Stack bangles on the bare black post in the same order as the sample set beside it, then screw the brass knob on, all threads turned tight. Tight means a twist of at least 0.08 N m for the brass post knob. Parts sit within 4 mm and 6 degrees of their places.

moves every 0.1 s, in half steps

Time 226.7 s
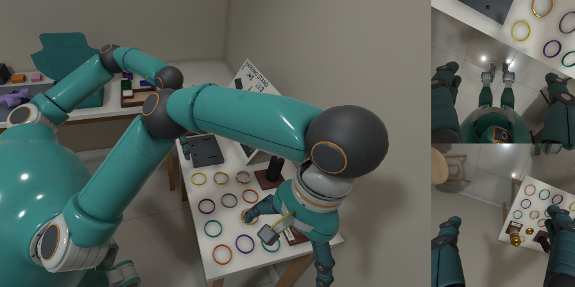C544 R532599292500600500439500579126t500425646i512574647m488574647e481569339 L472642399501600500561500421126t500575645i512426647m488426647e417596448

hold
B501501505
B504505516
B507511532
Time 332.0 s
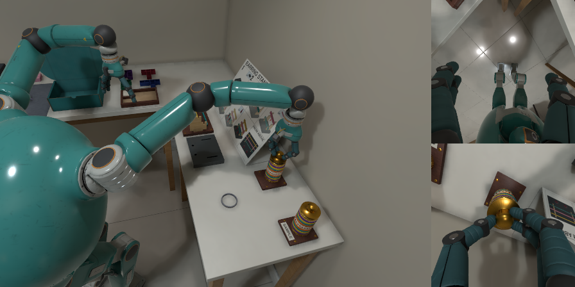C544 R565654399499600501438498578019t500482645i512517646m488518646e492606411 L406642468501600500589500455126t500575645i512426647m488426647e335599483

R500500502500614500500
R500500502500614500500
R500502502500616500500
R500502502500616500500
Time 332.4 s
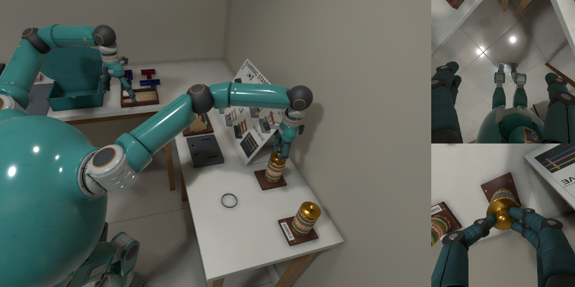C544 R564654399500600501517499598019t500482645i512517646m488518646e492608413 L406642468501600500589500455126t500575645i512426647m488426647e335599483

R500500502500616500500
R500500502500614500500
R500502502500614500500t500511496i500492497m500491497
R500500502500614500500t500504499i500497499m500497499
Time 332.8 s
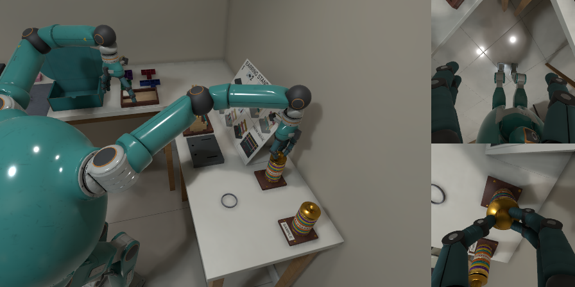C544 R564654400501600501579499561019t500481645i512516646m488517646e491611414 L406642468500600500589500455126t500575645i512426647m488426647e335599483

R500500502500608500500t500499500i500501500m500501500
R500500502500568500500t500498500i500502500m500502500
R500500500500526500500t500497500i500503500m500503500
R500500500t500497500i500503500m500503500
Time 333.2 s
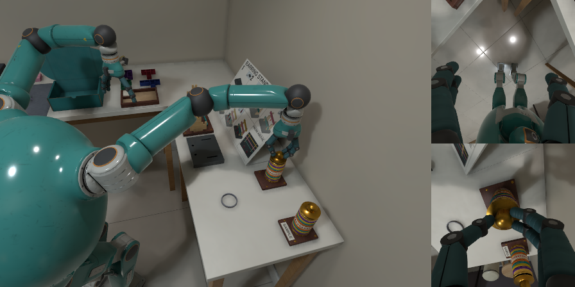C544 R564654400501600500600499503024t500479645i512519646m488520647e491612414 L406642468500600500589500455126t500575645i512426647m488426647e335599483

Ri500503500
R500500500500492500500i500503500m500502500
R500500498500454500500i500503500
R500500498500412500500t500499500m500501500e498490498
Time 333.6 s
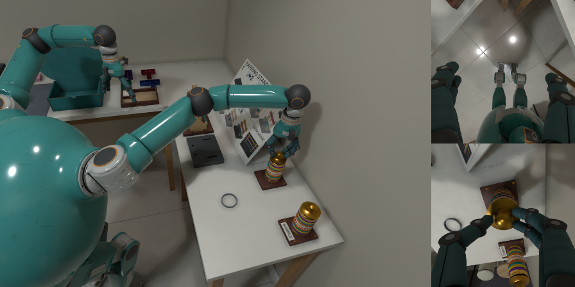C544 R564654400501600500598499517029t500476645i512522646m488523647e491612414 L406642468500600500589500455126t500575645i512426647m488426647e335599483

R500500498500390500500
R502500498500386500500
R502500498498384500500
R502500498500384500500
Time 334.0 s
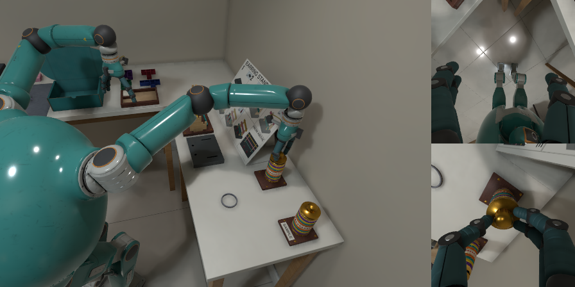C544 R564654400501600501554499584031t500476645i512523646m488523647e492609413 L406642468500600500589500455126t500575645i512426647m488426647e335599483

R502500500500386500500
R502500500500386500500e500484494
R502500500500384500500
R502498500500386500500
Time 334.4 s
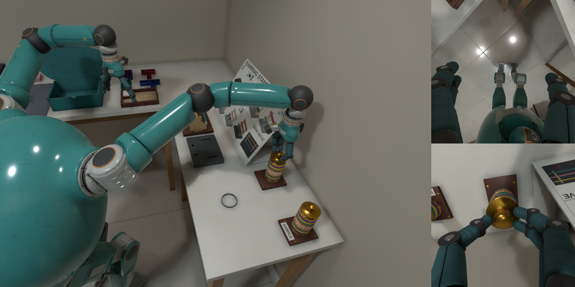C544 R565654400499600501473499596031t500476645i512523646m488523647e492607412 L406642468501600500589500455126t500575645i512426647m488426647e334598483

R502500500500386500500
R502500500500386498500
R502500502500384498500
R500500504500386500500
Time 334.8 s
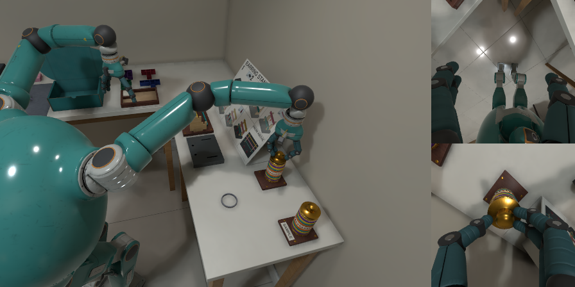C544 R565654400499600501410499543031t500476645i512523646m488523647e492605411 L406642468500600500589500455126t500575645i512426647m488426647e335599483

R500500502500386500500
R500500502500384500500e498482494
R500500502498386500500
R500498502500386500500
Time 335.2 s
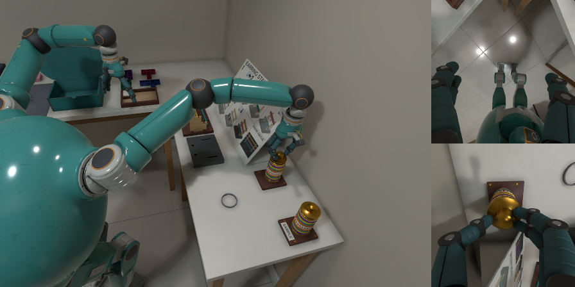C544 R565654400499600500408499462031t500476645i512523646m488523647e492602410 L406642468500600500589500455126t500575645i512426647m488426647e335599483

R500498500500384500500
R498500500500384500500
R498500502500386500500
R498500500500386500500
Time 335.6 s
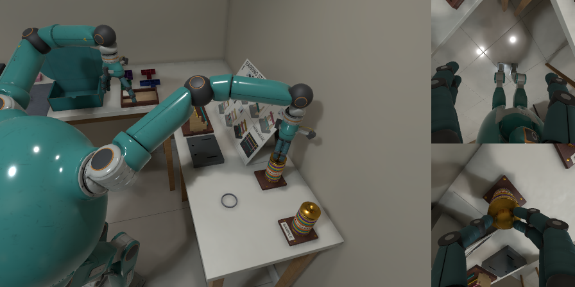C544 R565654401499600499468499405031t500476645i512523646m488523647e491598409 L406642468501600500589500455126t500575645i512426647m488426647e335599483

R498500500500386500500
R498500500500386500500t500504500i500496500m500496500e495474490
R498500498500384500500t500511500i500489500m500489500
R498500498500392500500t500504499i500497499m500497499
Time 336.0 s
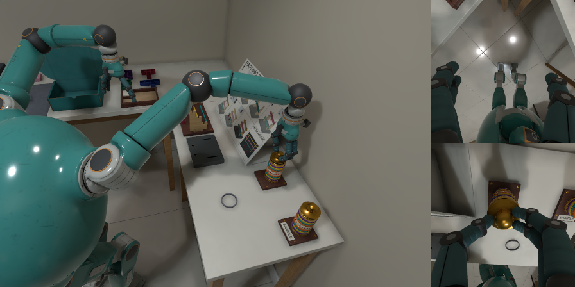C544 R565654400500600499550499413024t500479645i512520646m488520647e489593407 L406642468501600500589500455126t500575645i512426647m488426647e335599483

R498502500500434500500t500499500i500498500m500499500
R500502500500476500500t500505498i500497499m500496498
Rt500512496i500492498m500491497
Rt500518494i500488496m500486496
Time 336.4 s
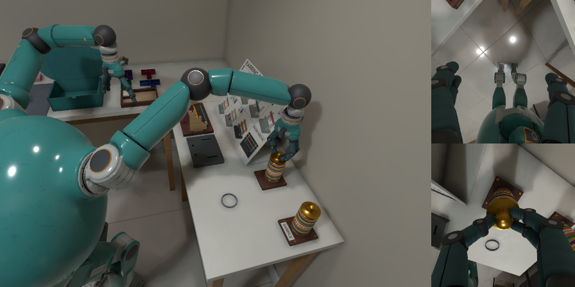C544 R564654400501600499573499432020t500480645i512518646m488518646e489592406 L406642468500600500589500455126t500575645i512426647m488426647e335599483

R500500500500508500500i500488496
R502500500500548500500m500487496
R502500500500590500500
R502500502500610500500
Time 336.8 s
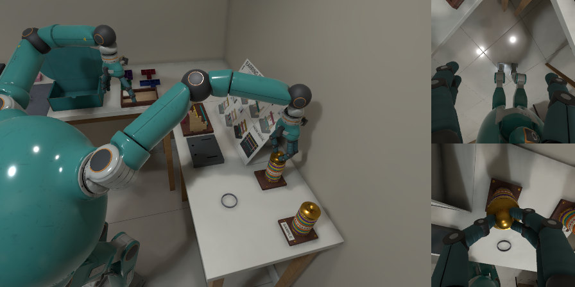C544 R564654400500600499555499417019t500481645i512517646m488517646e489594408 L406642468501600500589500455126t500575645i512426647m488426647e335599483

R502500502500614500500
R502500500500614500500
R502500500500614500500
R502500500500614500500
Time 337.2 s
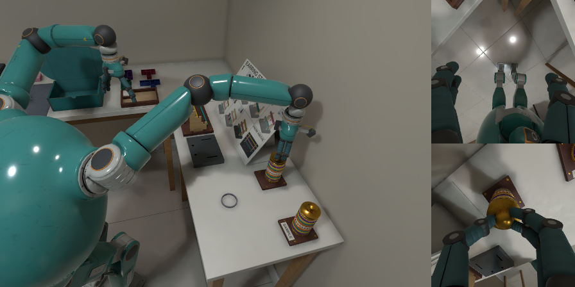C544 R565654400499600499465499406019t500482645i512517646m488518647e491599409 L406642468501600500589500455126t500575645i512426647m488426647e335599483

R502500500500614498500
R502500500500614498500
R502500500500614500500
R502500500500614500500
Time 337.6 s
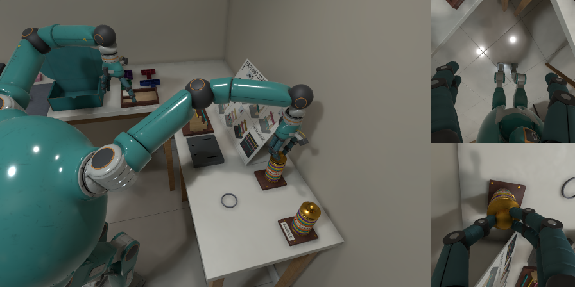C544 R565654400499600499407499464019t500482645i512517646m488518647e492603410 L406642468501600500589500455126t500575645i512426647m488426647e335599483

R502502500502614500500
R500502500500616500500e502508502
R500500500500616500500
R500502500500614500500
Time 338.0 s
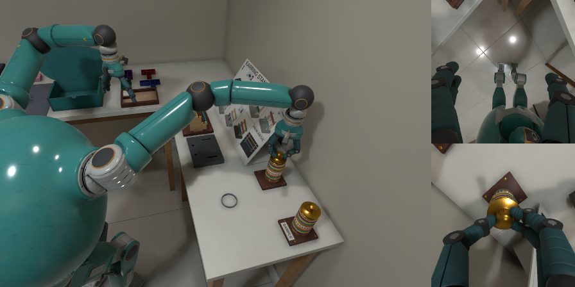C544 R565654399499600500411499546019t500482645i512517646m488518647e492605411 L406642468501600500589500455126t500575645i512426647m488426647e334598483

R500502500500614500500
R500500500500614500500
R500500500500614500500
R498502502500616500500
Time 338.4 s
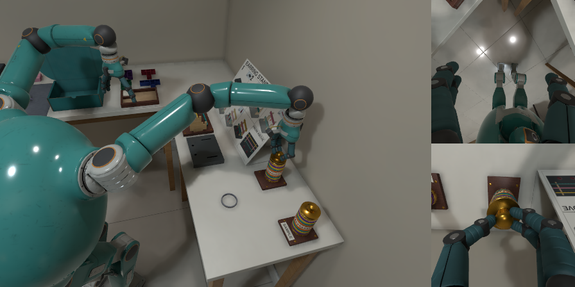C544 R565654399499600501475499597019t500482645i512517646m488518647e492607412 L406642468500600500589500455126t500575645i512426647m488426647e334599483

R498502502500616500500
R500502502500614500500
R500502502500614500500
R500502502500616500500
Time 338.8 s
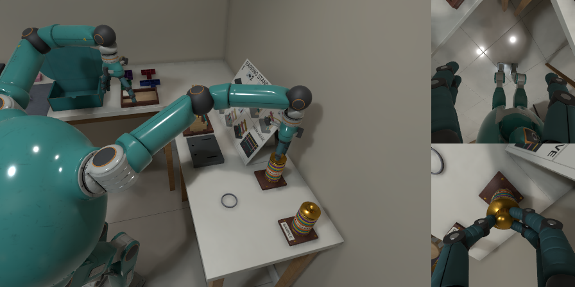C544 R564654399500600501556499583019t500482645i512517646m488518647e492610413 L406642468501600500589500455126t500575645i512426647m488426647e334599483

R500502502500614500500t500512496i500491497m500490497
R500500504500616500500t500504499i500497499m500497499
R500500504500606500500t500499500i500501500m500501500
R500500502500568500500t500498500i500502500m500502500
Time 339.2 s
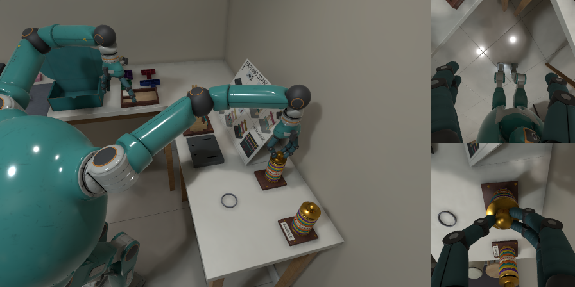C544 R564654400501600500599499514021t500480646i512518646m488518647e491612414 L406642468500600500589500455126t500575645i512426647m488426647e335599483

Rt500497500i500504500m500503500
Rt500496500i500505500m500504500
Rt500497499m500504499
R500500500500498500500
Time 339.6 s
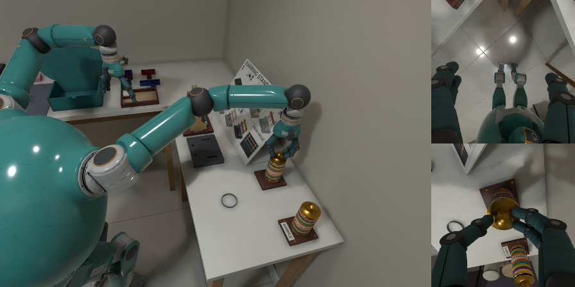C544 R564654400501600500600499503029t500476646i512522646m488522647e491612414 L406642468500600500589500455126t500575645i512426647m488426647e334599483

R500500498500462500500m500501500
R500500498500416500500e496486498
R500500496500392500500
R502500498500386500500
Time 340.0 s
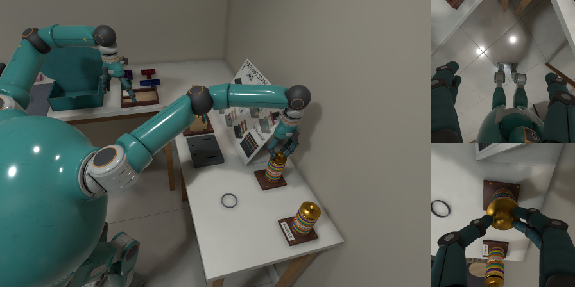C544 R564654400501600501586499551031t500476645i512523647m488523647e491610414 L406642468500600500589500455126t500575645i512426647m488426647e335599483

R502500498500386500500
R502500498500386500500
R502500498500384500500
R502500500500384500500
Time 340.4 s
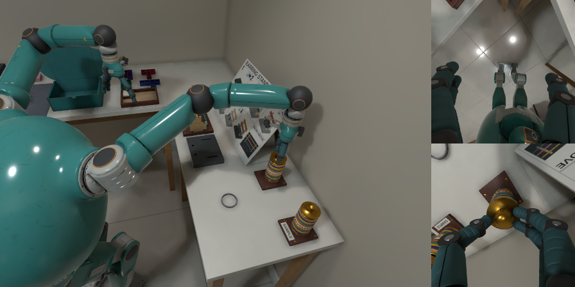C544 R565654399500600501519499598031t500476645i512523647m488523647e492608412 L406642468501600500589500455126t500575645i512426647m488426647e335599483

R502500500500386500500
R502500500500386498500
R502500500500384498500
R502500502500384500500
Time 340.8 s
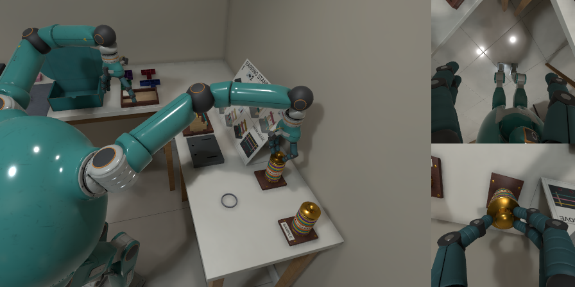C544 R565654399500600501439499579031t500476645i512523647m488523647e492606412 L406642468501600500589500455126t500575645i512426647m488426647e335599483

R502498502498386500500
R502498502500386500500e500486494
R500500502500386500500
R500500502500386500500
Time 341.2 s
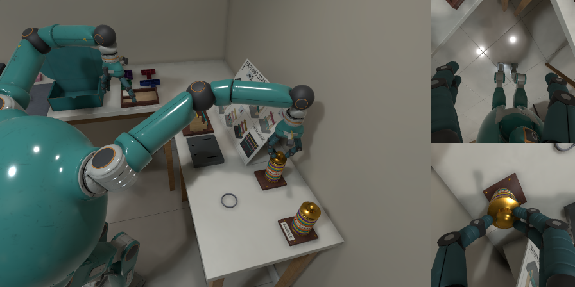C544 R565654400499600500401499517031t500476645i512523647m488523647e492604410 L406642468501600500589500455126t500575645i512426647m488426647e335599483

R500500502500386500500
R500500502500386500500
R498500502500386500500e494480496
R498500502500386500500
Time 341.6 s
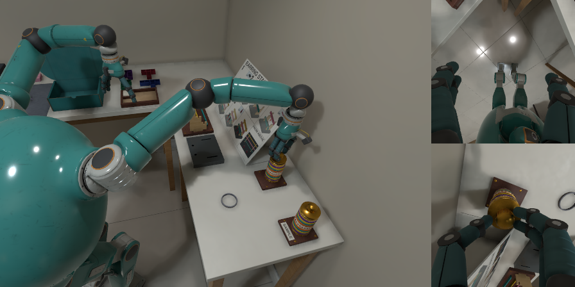C544 R565654400499600499429499430031t500476645i512523647m488523647e491601410 L406642468500600500589500455126t500575645i512426647m488426647e335599483

R498500500500386500500
R498500500500386498500
R498500500500384500500
R498498500500384500500t500502500i500498500m500497500
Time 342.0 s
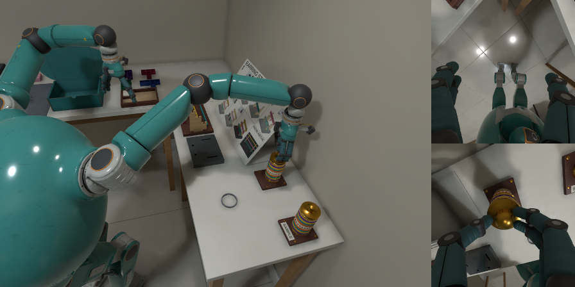C544 R565654401500600499505499400031t500476645i512523647m488523647e490597409 L406642468500600500589500455126t500575645i512426647m488426647e335599483

R500500498500386500500t500510500i500489500m500489500
R498500498500388500500t500504500i500498500m500498500e493474488
R498502498500422500500t500505499i500495499m500495499
R500502500500468500500t500510496i500494497m500493497
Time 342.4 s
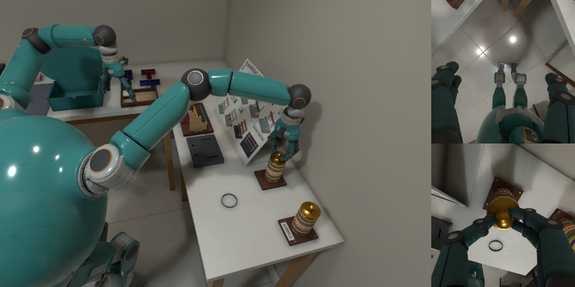C544 R564654400501600499571499430022t500480645i512519647m488519647e489592407 L406642468500600500589500455126t500575645i512426647m488426647e335599483

Rt500513495i500490496m500490496
Rt500509497i500494498m500493498
R500500500500504500500t500511496i500492498m500491497
R500500500500538500500t500512495
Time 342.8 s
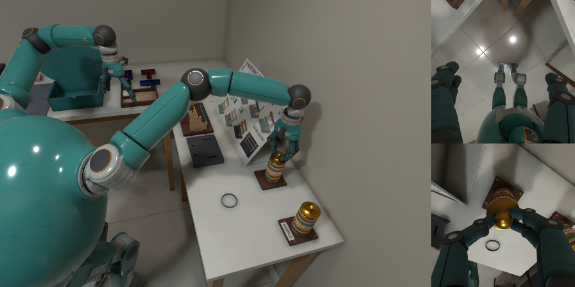C544 R564654400501600499572499431020t500481645i512517646m488518646e489592407 L406642468501600500589500455126t500575645i512426647m488426647e335599483

R502500502500584500500t500513495
R502500502500612500500i500491497m500490497
R502500502500618500500t500513495
R504500500500618500500t500515494i500489496m500488496
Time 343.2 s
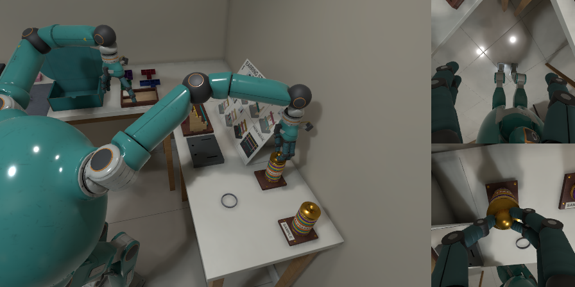C544 R565654400500600499509499400019t500481645i512517646m488518646e490597409 L406642468501600500589500455126t500575645i512426647m488426647e335599483

R504500500500618500500t500517493i500487495m500486495
R502500500500618500500m500485495
R502500500500618500500t500517493
R502500500500618500500
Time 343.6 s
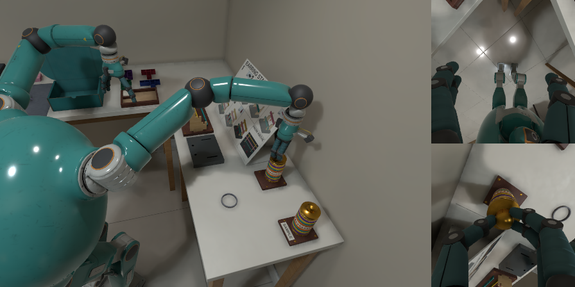C544 R565654400499600499429498430019t500482645i512517646m488518646e491601410 L406642468501600500589500455126t500575645i512426647m488426647e335599483

R502500500500618500500
R502500500500618498500
R500500498500618498500e498506504
R500500500500620500500
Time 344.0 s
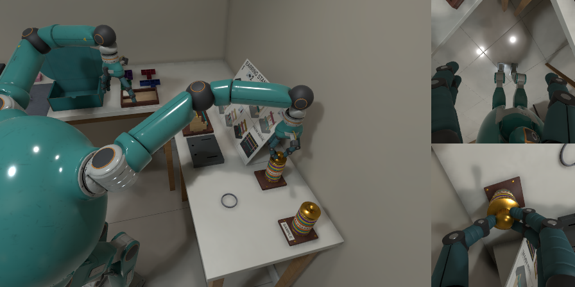C544 R565654400499600500400499509019t500482645i512517646m488518646e492604411 L406642468501600500589500455126t500575645i512426647m488426647e335599483

R500500500502618500500
R500500500500618500500
R500500500500618500500
R500500500500618500500
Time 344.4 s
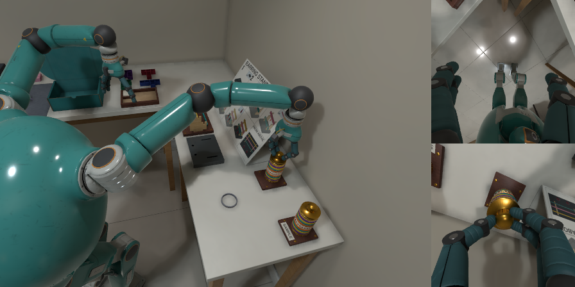C544 R565654399499600501443499582018t500482645i512517646m488518646e492607412 L406642468501600500589500455126t500575645i512426647m488426647e335599483

R498500500500616500500
R500500502500602500500
R500500502500584500500
R500500502500574500500t500515494i500488496m500487495
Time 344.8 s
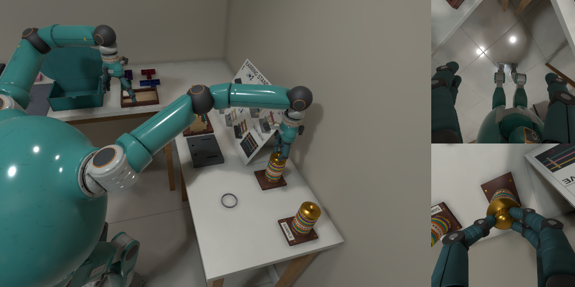C544 R564654399500600501514499599018t500482645i512517646m488518646e492609413 L406642468501600500589500455126t500575645i512426647m488426647e335599483

R500500502500572500500t500517493i500487496m500486495
R500500502500572500500
R500502502500570500500
R500502502500548500500t500518492
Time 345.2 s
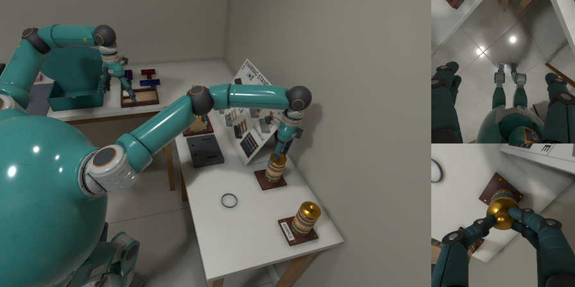C544 R564654400500600501562499579018t500481645i512514646m488518646e491610413 L406642468501600500589500455126t500575645i512426647m488426647e335599483

Ri500492496m500484494
R502500498500506500500
hold
R500500500500500500500
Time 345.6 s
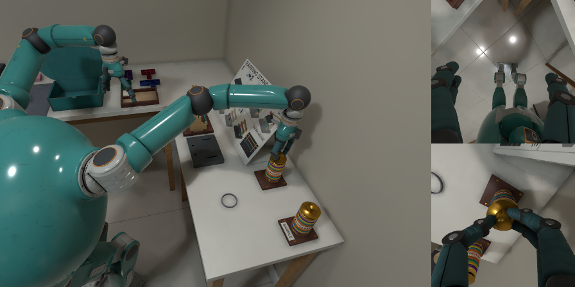C544 R564654400500600501568499573018t500481645i512513645m488518646e491611414 L406642468501600500589500455126t500575645i512426647m488426647e335599483

hold
R502500500
hold
Ri500494498m500484494
R502500498t500508497i500497499m500492498
R504500498500502500500t500499500i500501500m500500501
Rt500498500i500502500m500501500
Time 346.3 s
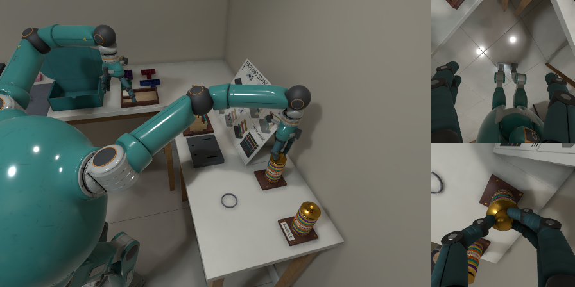C544 R564654400500600501568499574019t500480645i512514645m488519647e491610414 L406642468501600500589500455126t500575645i512426647m488426647e335599483

R504500496t500498500i500503500m500503500
R502500496t500498500i500503500m500503500
Rm500503500
hold
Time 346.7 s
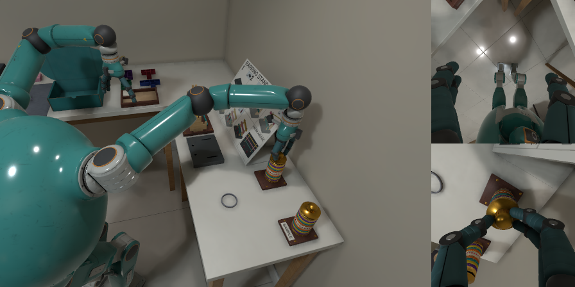C544 R564654400501600501568499573026t500477645i512518646m488522647e492610413 L406642468500600500589500455126t500575645i512426647m488426647e335599483

Rt500501500m500500499
Rt500497500i500507500m500503500
Rt500496500i500509500
R500498500i500509500m500503500
Rt500499500i500503501m500501500
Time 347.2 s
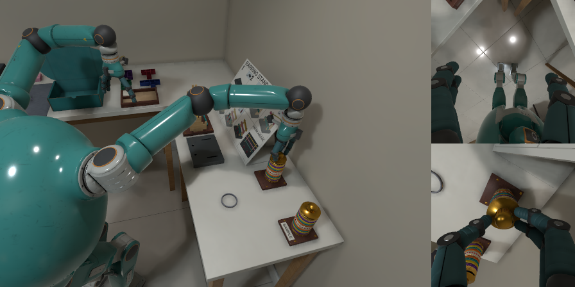C544 R564654399501600501568499573035t500474645i512526646m488525647e492610413 L406642468500600500589500455126t500575645i512426647m488426647e335599483

R500494500t500492500i500508501m500508500
R498486500t500486500i500512501m500514500
R492466497i500511500e494472496
R481444493e480452497
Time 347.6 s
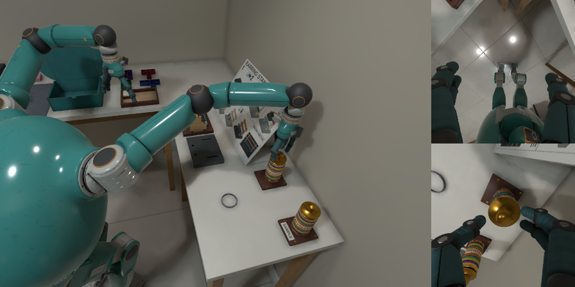C544 R564650399500600501568499573056t500463645i512536647m488536647e491608413 L406642468500600500589500455126t500575645i512426647m488426647e335599483

R463432487e466432500
R444432478e449434510
R430442473e441448518
R420456470
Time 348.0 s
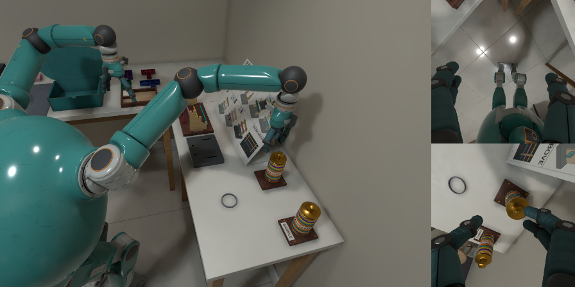C544 R555638396501600501568498573062t500460645i512539647m488539647e481594415 L406642468500600500589500455126t500575645i512426647m488426647e335599483

R418470470500500500500
R422480472
R438490476
R461498485
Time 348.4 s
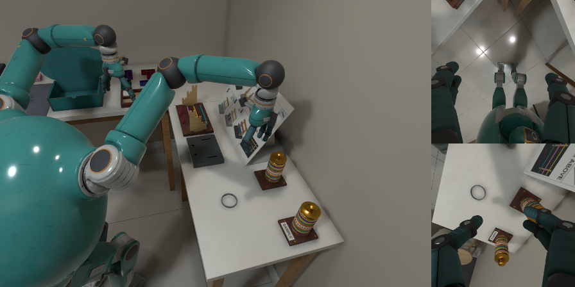C544 R536632389501600502568498573062t500460645i512539647m488539647e469591420 L406642468500600500589500455126t500575645i512426647m488426647e335599483

R481500491
hold
R498500500
hold
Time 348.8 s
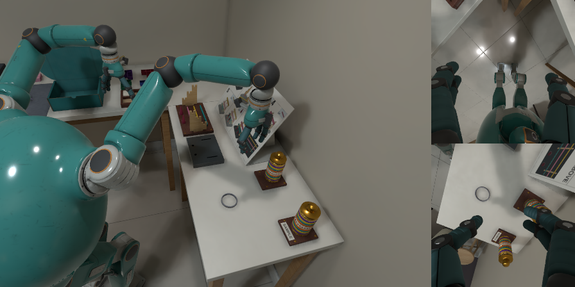C544 R534632388501600501568498573062t500460645i512539647m488539647e468591421 L406642468500600500589500455126t500575645i512426647m488426647e335599483

hold
hold
hold
hold
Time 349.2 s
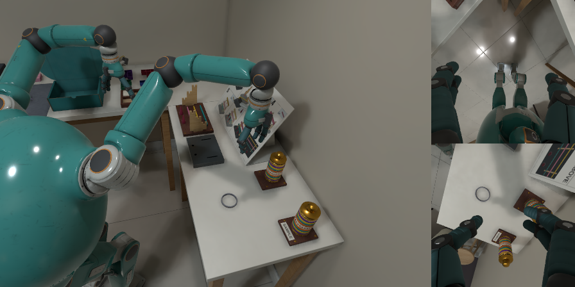C544 R534632388501600501568499573062t500460645i512539647m488539647e468591421 L406642468500600500589500455126t500575645i512426647m488426647e335599483

hold
hold
hold
hold
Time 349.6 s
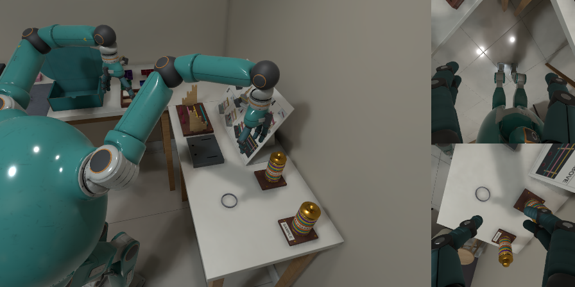C544 R534632388501600501568499573062t500460645i512539647m488539647e468591421 L406642468501600500589500455126t500575645i512426647m488426647e335599483

done
